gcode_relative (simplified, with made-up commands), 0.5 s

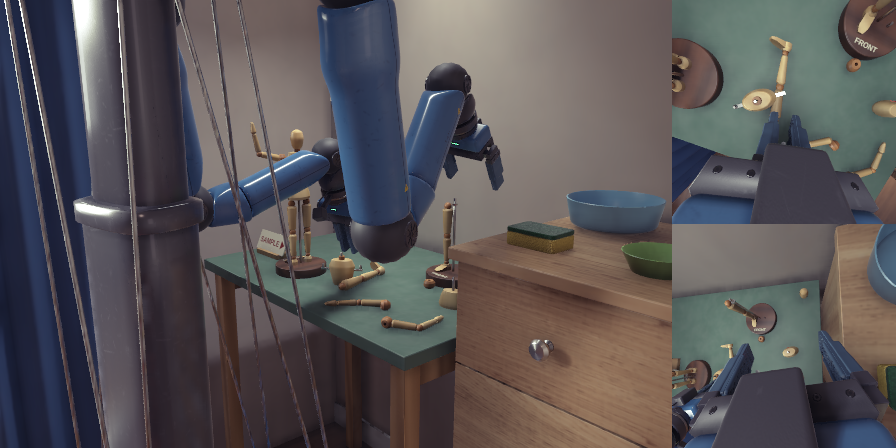R 531 -168 284, 60 5 -80, -8 -99 -12, 94. L 485 107 108, 33 0 -95, -2 -100 -1, 18. Base. Camera -583 -714 474, 76 61 -23, 63 -78 -2

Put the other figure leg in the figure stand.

T2 G91 G1 X67.1 Y9.5 Z-46.6 A-0.4 B4.3 C0.7 S42.3
